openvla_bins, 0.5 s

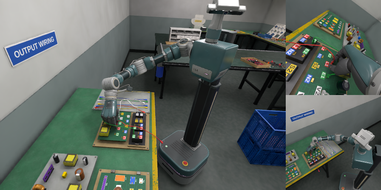R -142 161 802, 12 88 46, -10 48 -87, 0, tips 17 37 124, 16 56 125, 6 45 63, -10 43 56, -22 42 50. Base. Camera 1425, 5 -84 -54

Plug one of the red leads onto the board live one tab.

128 129 129 128 128 128 0 128 128 128 128 128 128 128 128 128 128 128 128 128 128 128 128 128 128
